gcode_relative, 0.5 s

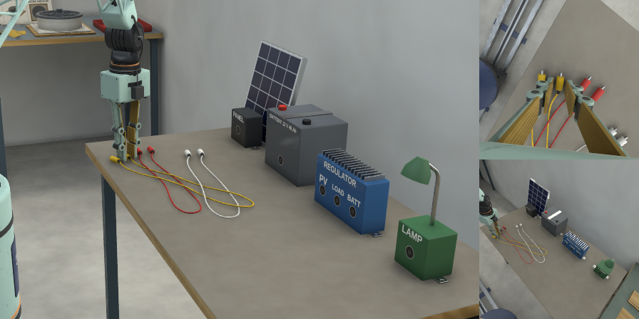R 541 552 827, 0 0 -100, 90 43 0, 28. Camera -2 -1384 1552, 40 85 -35, 91 -41 3

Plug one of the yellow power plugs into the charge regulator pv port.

G91 G1 X-0.3 Y-0.2 Z-0.5 A0.0 B0.0 C0.0 S0.8
